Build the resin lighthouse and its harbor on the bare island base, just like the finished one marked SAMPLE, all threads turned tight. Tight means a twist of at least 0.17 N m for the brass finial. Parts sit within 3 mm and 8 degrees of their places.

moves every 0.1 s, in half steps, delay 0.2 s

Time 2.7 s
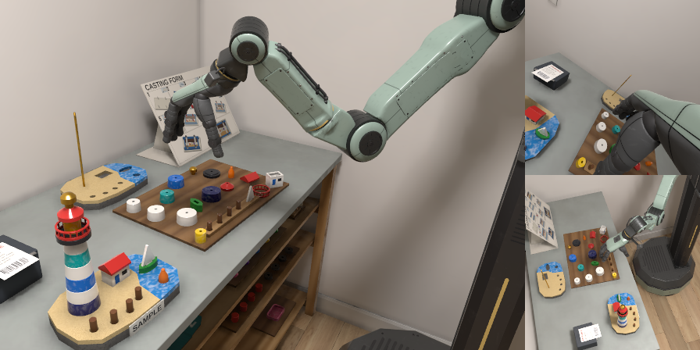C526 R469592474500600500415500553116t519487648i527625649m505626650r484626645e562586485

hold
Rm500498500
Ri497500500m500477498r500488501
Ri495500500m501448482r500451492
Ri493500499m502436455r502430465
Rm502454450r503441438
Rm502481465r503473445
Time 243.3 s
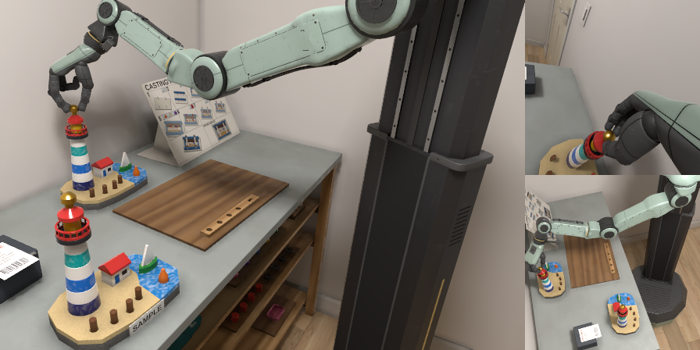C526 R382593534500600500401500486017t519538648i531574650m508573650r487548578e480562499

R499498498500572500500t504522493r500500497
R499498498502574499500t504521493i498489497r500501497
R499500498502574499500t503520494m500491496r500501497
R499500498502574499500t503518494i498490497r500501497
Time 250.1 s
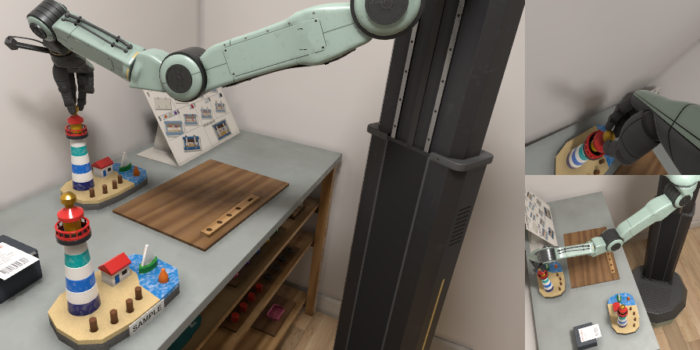C526 R382593533499600500500500600016t518539648i530574649m508572649r487552567e467554478

hold
hold
Rt504515496i499493498m500494498
R498500501499492498500t501504499i500498499m500498499
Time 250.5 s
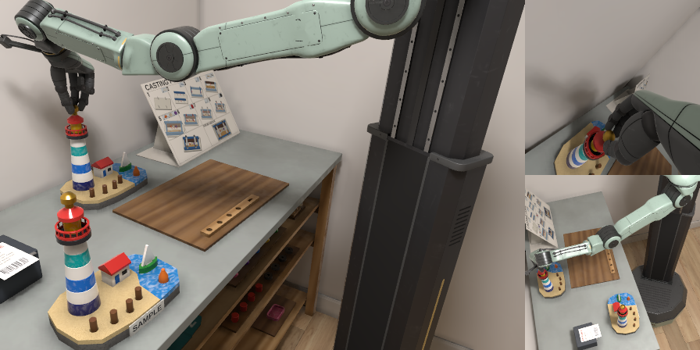C526 R382593533500600500516500599016t518539648i530574649m508572649r487552568e463545478

R498500501499476498500t500499500i500501500m500501500
R498500501500464500500
R500500500500454500500i500501500m500501500
R501500502500444500500t500500499i500501500m500501500
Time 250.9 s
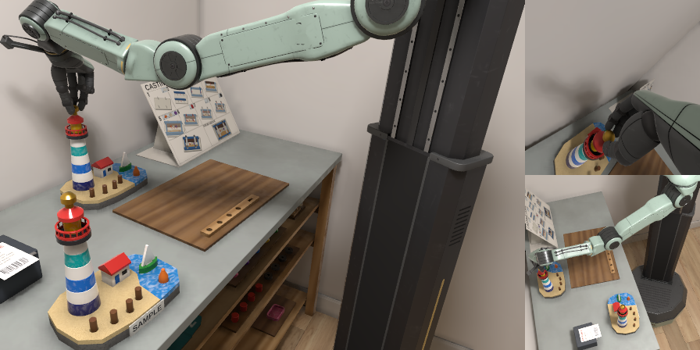C526 R381593533500600500501500600019t518536648i531575649m508573649r487552568e466553478

R501500502500440500500t500497500i500504500m500503500
R500502500500436500500i500503500m500504500
R501502502500430500500t500498500i500501500m500502500
R503502501500426500500t501499500m500503500r500498504
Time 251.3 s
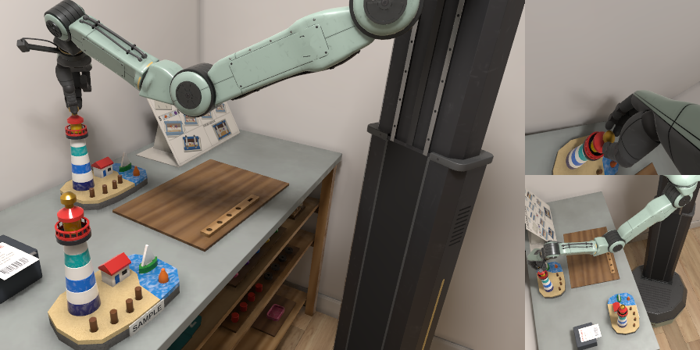C526 R381593533500600500462500593023t518535648i531578649m508576649r487552568e472564480

R503500501498426501500i500500501r500497507
R500500500498426501500i500501500r500497508
R498500501498426501500i500501500r500499507
R501500502497426499500t501499500i500501500r500500505
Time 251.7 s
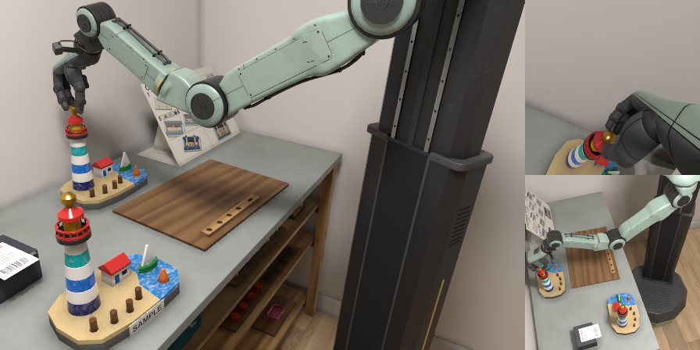C526 R382593534500600501419500558027t518533648i531578650m508579649r487549573e480571486

R501500502497428499500r500500503
R500500500498428501500
R500500500498430501500
R500500500498444501500
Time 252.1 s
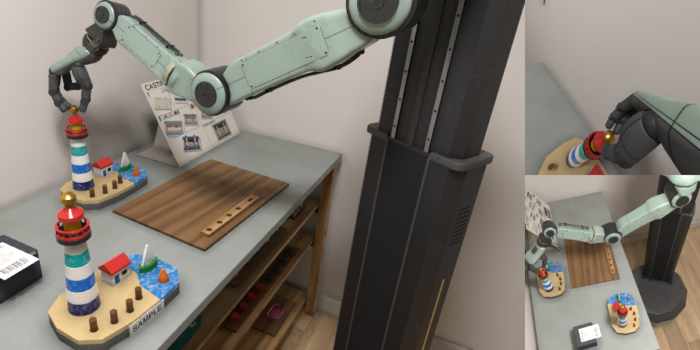C526 R381594534500600501400500505028t519532648i531579650m508579649r487549579e481567495

R500500500497458499500
R500500500497464499500
R500498500498466501500
R500500500500468500500
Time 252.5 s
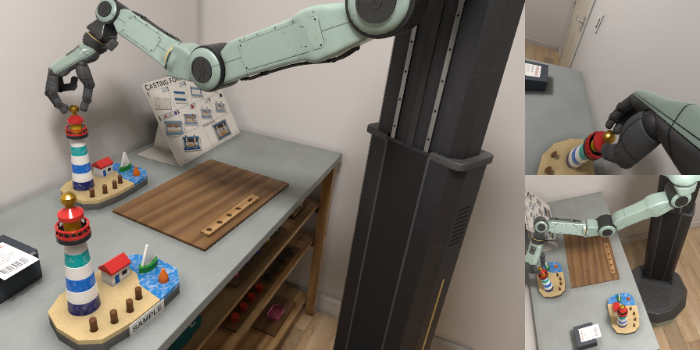C526 R381594534500600501406500465028t519532648i531580650m508579649r487549579e479556502

R500498500500478500500
hold
R502500499
R502500499500500500500
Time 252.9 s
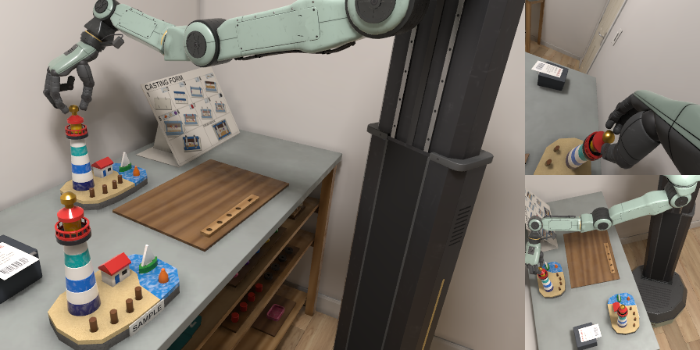C526 R381593534500600500415500447028t519532648i531580650m508579649r487549579e476543506

hold
hold
Rt500503500i500496500m500497500
R500498500500504500500i500495500m500496500
R500498500500506500500t500503500i500495500
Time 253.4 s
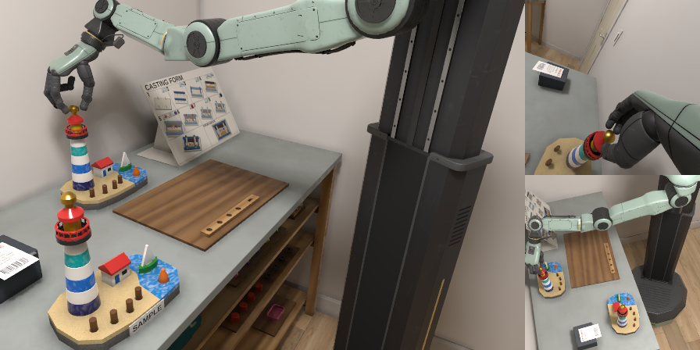C526 R381594534500600500415500447028t519532648i531579650m508579649r487549579e476543506

R501500497500508500500t500503500i500496500m500496500
R502502499500520500500i500499500
R500500500500534500500t501500500i500499499m500501500
R502500499500544500500t501509498i499494498m500497498r500500499
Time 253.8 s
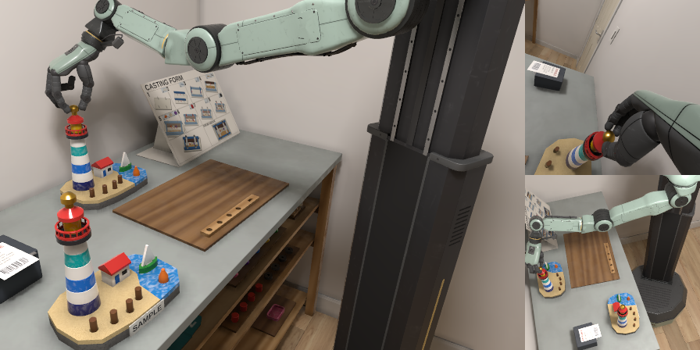C526 R381593534499600500411500455020t519536648i531575650m508574650r487549579e477549505

R501500497500554500500t502518495i498489497m499492497r500500496
R500500500500562500500t503523492i498487496m499490496
R500500500500564500500r500500496
R500500500500566500500t503523492i498487496m500491496r500500497
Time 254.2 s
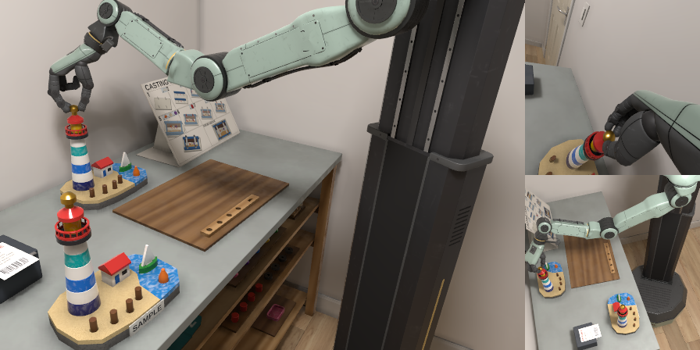C526 R381593534500600500400500494016t519538648i531573650m507572649r487549576e481564498

R499500498500570500500r500500497
R499500498501574497500r500501497
R499500498501574497500t504522493r500501497
R499500498502576499500
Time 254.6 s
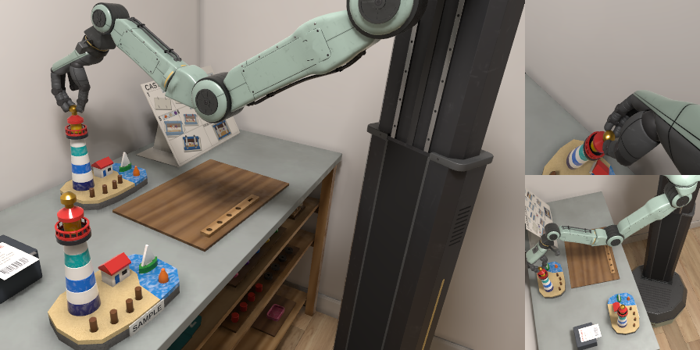C526 R382594534499600499408500540015t519538648i531573650m508572648r487549573e482570491

R499500498502576499500t504520493i497488496m500492497r500501497
R500500500501574497500t504519494i497489496
R500500500501572497500r500501498
R500500500501564497500t503519494m500493497r500501499
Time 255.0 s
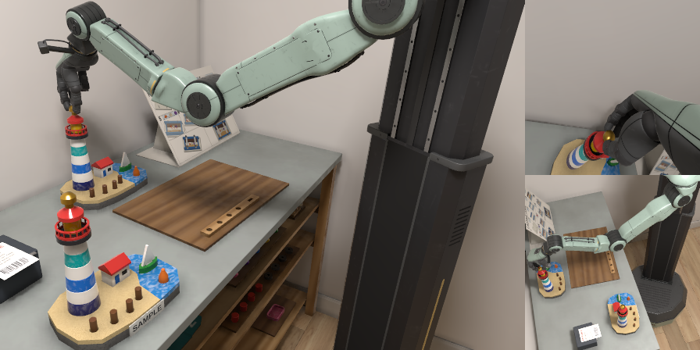C526 R382594534499600500446500584015t519538648i531573650m508572649r487550569e478570483

R500500500502550499500t503519494
R500500500500542500500
R500500500499538498500
R498500501499536498500
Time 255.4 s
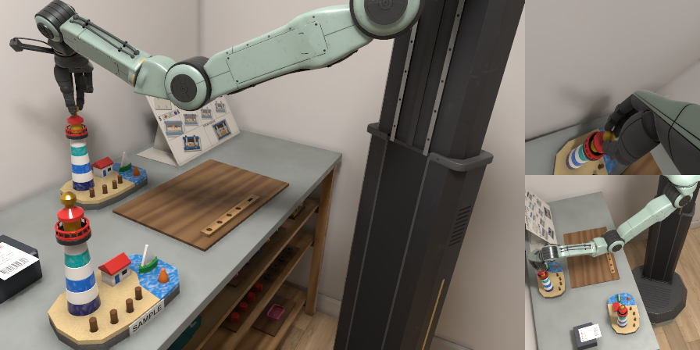C526 R382594533499600500488499599016t519538648i531573650m508572649r487551568e470560479

R500500500500536500500
R500500500500524500500
hold
hold
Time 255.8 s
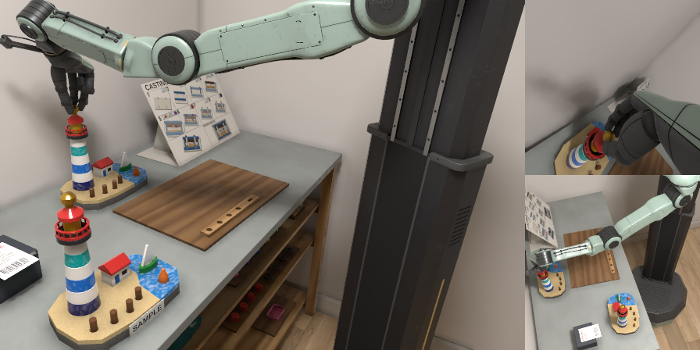C526 R382594533500600500515500599016t519538648i531573650m508572649r487551568e464547478

R500500500500496500500t503516495i499491497m499495498
R500500500500492500500t501506498i499497499m500498499
R500500500500478500500t500499500i499500500m501500500
R500500500500464500500i500501500m501501500
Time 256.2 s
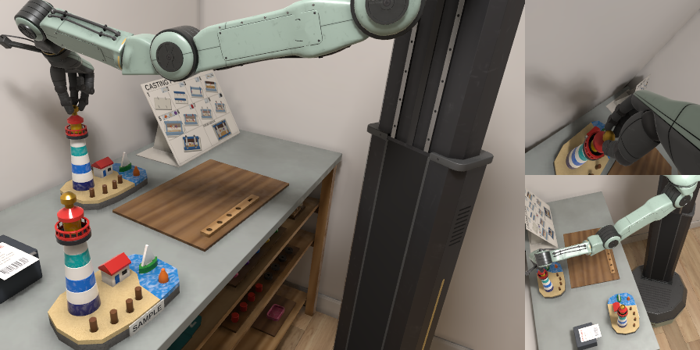C526 R382594533500600500515500599016t519538648i531573650m508572649r487551568e463545478

R500500500500456500500m500501500
R500500500500446500500t499500500i500501500m500501500
R500500500500440500500t499498500i500502500m500503500
R500502500500436500500t499497500i500503500m500504500
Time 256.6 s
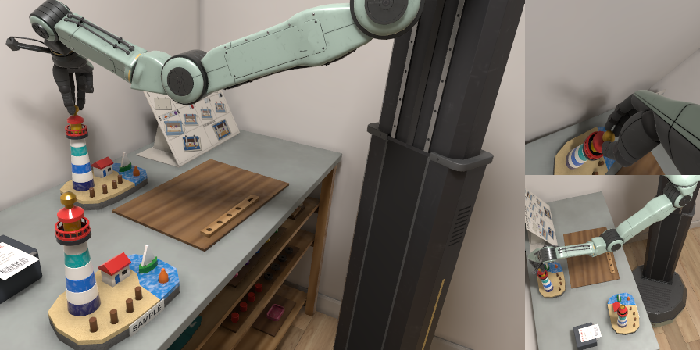C526 R381593534500600500486500599020t520535648i531575650m508574649r487551568e468557479

R501502502498430501500m500504500
R503500501498426501500t500499500i500503500r500499502
R503500501500426500500r500499506
R501500502498428501500t501500500m500501501r500497508
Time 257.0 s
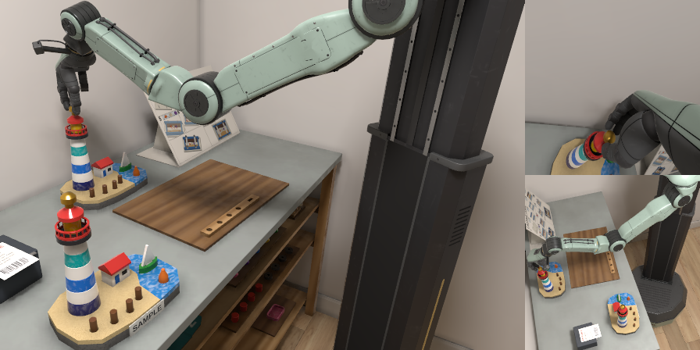C526 R382594534500600500433500574027t519533648i531578650m508578649r487551568e478570484

R498500501498426501500r500498508
R498500501498426501500r500499506
R500500500498426501500m500501500
R501500502498428501500r500500502
